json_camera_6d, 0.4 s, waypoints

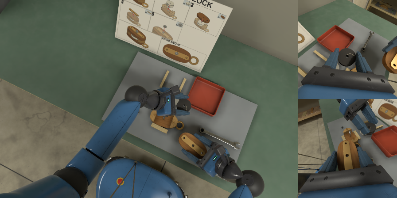R 154 164 817, -62 -36 70, 65 -73 20, 62. L 135 24 868, 78 14 61, 3 97 -25, 52. Base. Camera 950, 1 -25 -97
{"right": {"position": [0.154, 0.164, 0.817], "rotation": [-0.444, -0.579, -0.684, 0.651, -0.733, 0.197], "gripper": 0.062}, "left": {"position": [0.135, 0.024, 0.868], "rotation": [0.624, -0.215, -0.751, 0.028, 0.967, -0.253], "gripper": 0.052}, "base": [0.000, 0.000, 0.000]}

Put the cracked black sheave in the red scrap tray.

{"right": {"position": [0.154, 0.164, 0.817], "rotation": [-0.443, -0.578, -0.685, 0.651, -0.733, 0.197], "gripper": 0.052}, "left": {"position": [0.237, -0.027, 0.894], "rotation": [0.579, -0.372, -0.726, 0.291, 0.926, -0.242], "gripper": 0.042}, "base": [0.000, 0.000, 0.000]}
